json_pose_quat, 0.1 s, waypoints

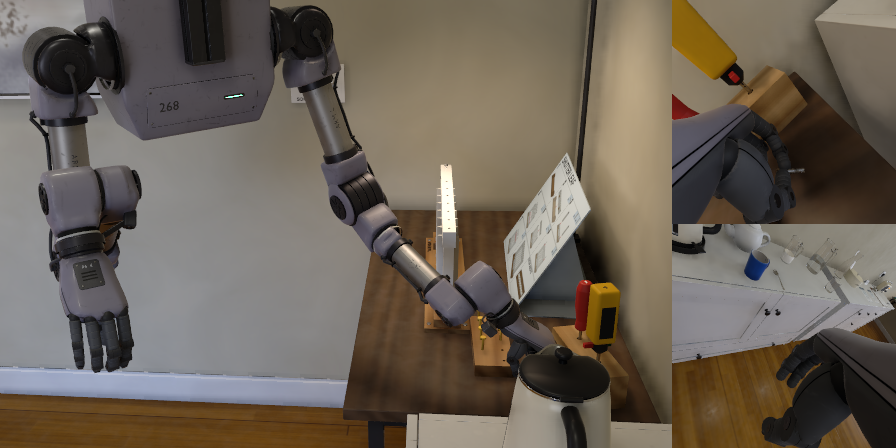R 369 -288 306, -13 -5 -99, 99 -1 -13, 44, tips 15 17 124, 23 76 125, 5 77 126, -13 77 121, -34 76 109. L 462 461 19, 0 0 -100, -62 -79 0, 0, tips 15 -39 107, 21 -50 109, 5 -44 68, -11 -41 61, -27 -39 55. Base. Camera 1323 -488 853, -79 48 -37, 53 85 -3
{"right": {"position": [0.369, -0.288, 0.306], "rotation": [0.028, -0.706, -0.705, 0.062], "gripper": 0.044, "thumb": [0.015, 0.017, 0.124], "index": [0.023, 0.076, 0.125], "middle": [0.005, 0.077, 0.126], "ring": [-0.013, 0.077, 0.121], "little": [-0.034, 0.076, 0.109]}, "left": {"position": [0.462, 0.461, 0.019], "rotation": [0.000, -0.946, 0.325, 0.001], "gripper": 0.000, "thumb": [0.015, -0.039, 0.107], "index": [0.021, -0.050, 0.109], "middle": [0.005, -0.044, 0.068], "ring": [-0.011, -0.041, 0.061], "little": [-0.027, -0.039, 0.055]}, "base": [0.000, 0.000, 0.000]}

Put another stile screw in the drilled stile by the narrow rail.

{"right": {"rotation": [0.027, -0.701, -0.710, 0.063], "thumb": [0.015, 0.016, 0.124], "index": [0.023, 0.077, 0.125], "middle": [0.005, 0.078, 0.126], "ring": [-0.014, 0.077, 0.121]}, "left": {"position": [0.462, 0.462, 0.040], "rotation": [-0.001, -0.946, 0.325, 0.001], "gripper": 0.001, "thumb": [0.016, -0.040, 0.106], "index": [0.021, -0.048, 0.107], "middle": [0.005, -0.043, 0.068]}}
